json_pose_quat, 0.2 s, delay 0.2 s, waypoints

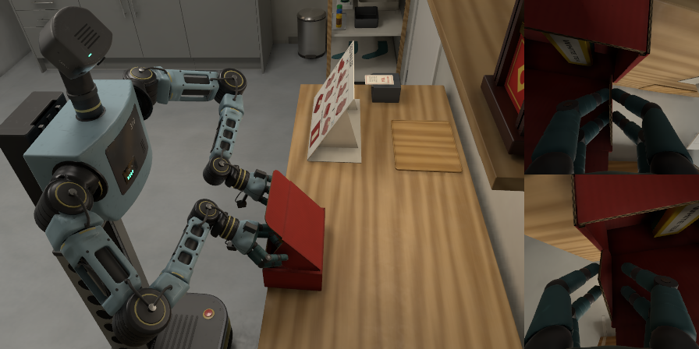R 494 -97 134, 87 -6 -49, 13 98 12, 27, tips 18 -23 131, 19 21 131, -19 21 131, -19 -21 131. L 493 101 134, 87 6 -49, -13 98 -12, 0, tips 19 5 130, 19 -8 130, -19 -7 131, -19 6 130. Base. Camera 605 -806 1033, -15 74 -66, 99 13 -8
{"right": {"position": [0.494, -0.097, 0.134], "rotation": [0.505, 0.085, 0.859, 0.017], "gripper": 0.027, "thumb": [0.018, -0.023, 0.131], "index": [0.019, 0.021, 0.131], "middle": [-0.019, 0.021, 0.131], "ring": [-0.019, -0.021, 0.131]}, "left": {"position": [0.493, 0.101, 0.134], "rotation": [0.505, -0.086, 0.859, -0.017], "gripper": 0.000, "thumb": [0.019, 0.005, 0.130], "index": [0.019, -0.008, 0.130], "middle": [-0.019, -0.007, 0.131], "ring": [-0.019, 0.006, 0.130]}, "base": [0.000, 0.000, 0.000]}

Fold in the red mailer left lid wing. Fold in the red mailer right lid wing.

{"right": {"position": [0.448, -0.092, 0.155], "rotation": [0.507, 0.084, 0.858, 0.014], "gripper": 0.026, "thumb": [0.018, -0.021, 0.131], "index": [0.019, 0.020, 0.131], "middle": [-0.019, 0.021, 0.130]}, "left": {"rotation": [0.506, -0.086, 0.858, -0.018], "thumb": [0.019, -0.009, 0.123], "index": [0.019, 0.013, 0.118], "middle": [-0.019, 0.014, 0.118], "ring": [-0.019, -0.016, 0.117]}, "base": [0.000, -0.001, 0.001]}
